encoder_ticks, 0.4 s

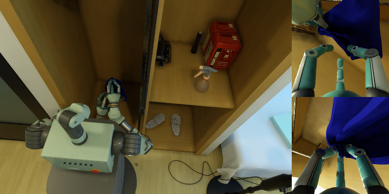R joints 16 16 -48 113 -67 -47 -9, 536 -40 953, 90 18 41, -6 96 -28, 2, tips 0 -9 147, 9 5 148, -6 4 147. L joints 43 10 -114 65 52 125 -44, 511 15 802, 75 -20 63, 26 -79 -55, 42, tips 0 30 147, 25 -14 147, -25 -15 147. Torso joints 302. Camera -264 -253 2003, 55 -2 -83, 6 -100 6
2229,2232,1498,3335,1282,1509,1948,2,0,-9,147,9,5,148,-6,4,147,2540,2162,751,2791,2635,3475,1542,42,0,30,147,25,-14,147,-25,-15,147,302

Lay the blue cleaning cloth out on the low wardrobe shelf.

2229,2232,1498,3335,1281,1509,1949,41,0,21,126,-29,-16,113,28,-16,113,2576,2145,700,2763,2658,3523,1723,43,0,29,147,25,-14,147,-25,-14,147,302
